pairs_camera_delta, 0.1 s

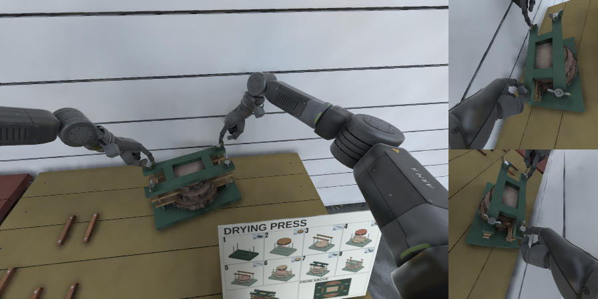R 55 -44 686, 22 67 71, -97 11 20, 0, tips 32 78 94, 27 117 118, 6 40 64, -10 37 59, -22 37 55. L -296 64 585, -12 80 59, -53 45 -72, 0, tips 33 -78 94, 25 -109 122, 5 -40 64, -10 -37 59, -22 -37 55. Base. Camera 683, 0 -68 -73

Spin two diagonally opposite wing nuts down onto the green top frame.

R: position x=+4 y=+10 z=-9 rotation rx=-0.2 ry=+0.0 rz=-0.1 thumb thumb_x=+0 thumb_y=+0 thumb_z=+0 index index_x=+1 index_y=-7 index_z=+3 middle middle_x=+0 middle_y=+0 middle_z=+0 ring ring_x=+0 ring_y=+0 ring_z=+0 little little_x=+0 little_y=+0 little_z=+0 | L: position x=+6 y=+10 z=-9 rotation rx=+0.0 ry=+0.2 rz=+0.1 thumb thumb_x=+0 thumb_y=+0 thumb_z=+0 index index_x=+3 index_y=-5 index_z=-2 middle middle_x=+0 middle_y=+0 middle_z=+0 ring ring_x=+0 ring_y=+0 ring_z=+0 little little_x=+0 little_y=+0 little_z=+0 | base forward=+0 left=+0 turn_left=+0.0
